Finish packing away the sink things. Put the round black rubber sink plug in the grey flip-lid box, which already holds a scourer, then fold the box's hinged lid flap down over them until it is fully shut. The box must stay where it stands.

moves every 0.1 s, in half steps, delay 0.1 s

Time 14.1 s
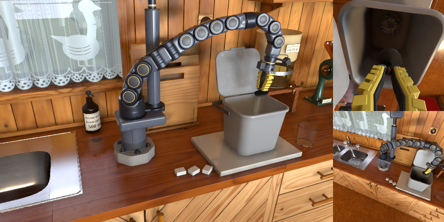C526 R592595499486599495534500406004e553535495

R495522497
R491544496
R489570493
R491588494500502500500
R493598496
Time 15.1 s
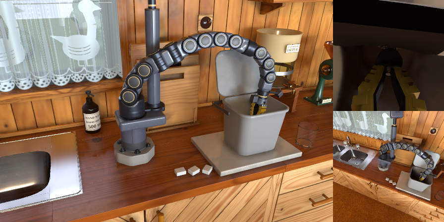C526 R589630498485599495533500406004e557552495

R500538500
R500530500500500500520
R500518500
hold
hold
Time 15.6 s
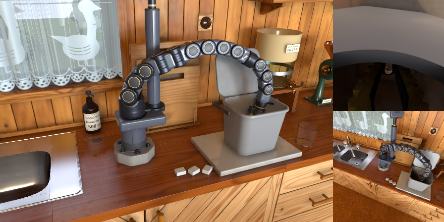C526 R589641498485599495533500406028e560560495

hold
hold
R500478500
R500452500
R500426500
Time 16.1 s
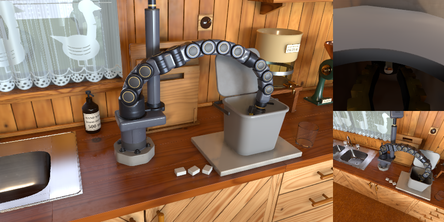C526 R589639498485599495533500406028e559558495

R500406500
R500392500
R500390500
R498390501499500498500
R494394509499500496503
